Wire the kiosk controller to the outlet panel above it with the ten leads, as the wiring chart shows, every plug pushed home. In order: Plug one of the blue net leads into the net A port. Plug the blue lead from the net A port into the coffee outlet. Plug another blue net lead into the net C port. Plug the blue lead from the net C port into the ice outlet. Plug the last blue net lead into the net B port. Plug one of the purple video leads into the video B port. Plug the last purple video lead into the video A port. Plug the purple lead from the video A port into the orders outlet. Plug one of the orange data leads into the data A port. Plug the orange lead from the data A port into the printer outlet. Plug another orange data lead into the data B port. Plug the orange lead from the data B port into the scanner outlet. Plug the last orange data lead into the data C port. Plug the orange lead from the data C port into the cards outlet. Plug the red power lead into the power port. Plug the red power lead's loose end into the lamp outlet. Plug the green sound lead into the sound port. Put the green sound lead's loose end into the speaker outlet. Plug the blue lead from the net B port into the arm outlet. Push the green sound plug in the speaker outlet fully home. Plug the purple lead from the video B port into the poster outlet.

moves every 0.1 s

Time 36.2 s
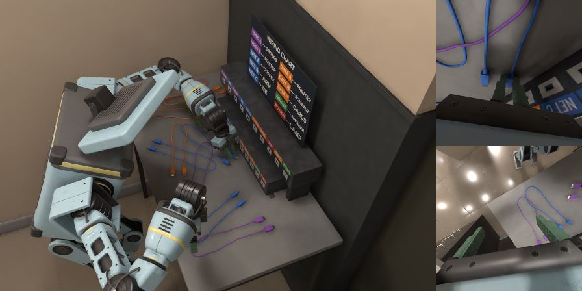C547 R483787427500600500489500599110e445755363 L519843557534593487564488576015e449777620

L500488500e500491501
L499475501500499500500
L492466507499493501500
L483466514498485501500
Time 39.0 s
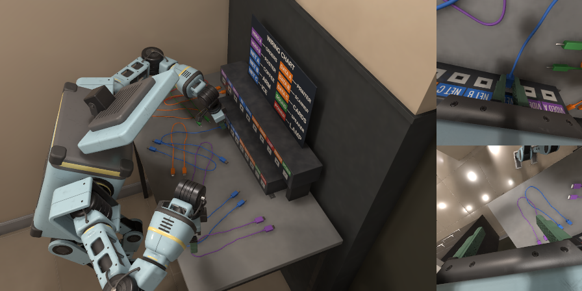C547 R483787426500600500489500599110e445755363 L509836596529595512462500593015e431773634

L510500504
L509500504
hold
hold
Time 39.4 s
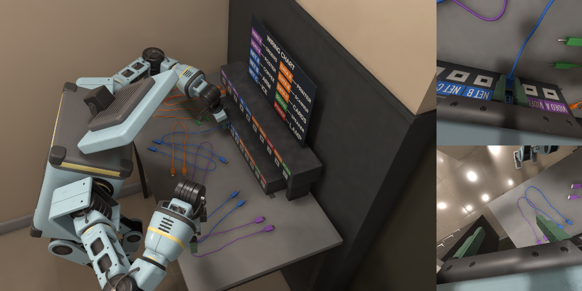C547 R483787426500600500488500599110e445755363 L510836596528595512462499593015e432773633

L501500501
L498500500
L497500499
Le499496501
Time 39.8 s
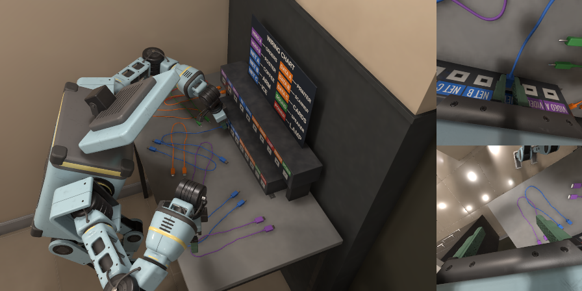C547 R483787427500600500489500599110e445755363 L510836596530595513462500593015e431773633

hold
hold
L498500499500500500514
hold
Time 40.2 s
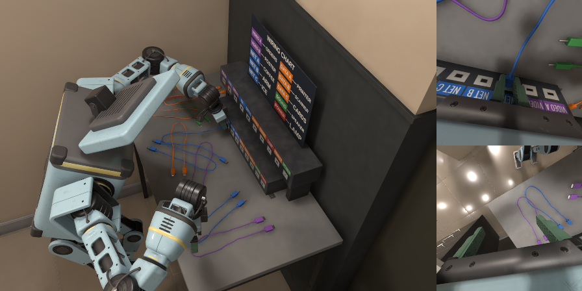C547 R483787427500600500489500599110e445755363 L510836596530594513462500593025e431772634

hold
hold
L500498500
L497489499
